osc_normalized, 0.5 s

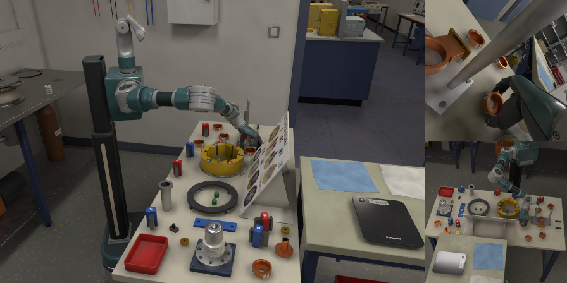R 612 -147 820, -4 -19 -98, 98 -18 0, 52, tips 15 12 124, 24 79 125, 6 80 125, -10 41 64, -21 39 58. Base. Camera 220 -1532 1601, 13 88 -46, 99 -14 0

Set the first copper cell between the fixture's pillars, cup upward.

[0.021, 0.011, 0.088, 0.000, 0.000, 0.000, 0.24, 0.000, 0.025, -0.008, -0.002, -0.026, -0.007, 0.001, -0.020, -0.003, 0.001, -0.001, -0.026, -0.001, -0.001, -0.015, 0.000, 0.000, 0.000]
